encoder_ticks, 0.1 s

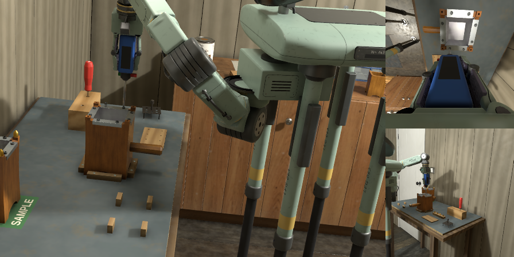R joints -49 123 54 106 43 103 -154, 536 -146 323, -3 -10 -99, 97 -23 0, 41. Torso joints 618. Base. Camera 743 1423 816, -24 -89 -39, -97 21 10
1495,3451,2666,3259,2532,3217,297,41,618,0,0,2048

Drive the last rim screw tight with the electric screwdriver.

1491,3458,2663,3255,2529,3216,268,28,618,0,0,2048
